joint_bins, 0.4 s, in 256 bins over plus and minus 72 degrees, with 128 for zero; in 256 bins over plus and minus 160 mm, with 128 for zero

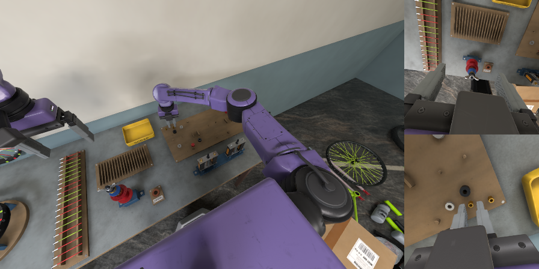R joints 88 16 79 58 -57 -94 -93, 620 -101 40, 0 1 -100, 29 96 0, 20. L joints 161 35 36 107 -10 -96 69, 443 201 312, 0 0 -100, 0 -100 0, 94. Torso joints 741. Base. Head -27 55. Camera 115 -33 618, 52 -26 -82, -45 -89 0

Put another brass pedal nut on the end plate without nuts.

125 126 125 124 126 133 131 55 128 128 128 128 128 128 128 255 128 128 128 128 128 128
